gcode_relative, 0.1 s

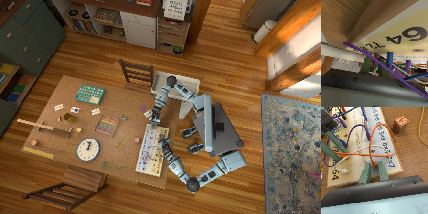R 512 -257 65, 39 54 -75, 81 -58 0, 22. L 467 -151 65, -6 -82 -57, 100 -8 1, 21. Base. Camera 591 8 1417, -16 -31 -94, -93 37 4

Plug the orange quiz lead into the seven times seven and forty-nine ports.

T1 G91 G1 X-1.0 Y-1.1 Z2.7
T2 G91 G1 X0.3 Y2.7 Z1.2 A0.0 B0.0 C0.0 S26.6
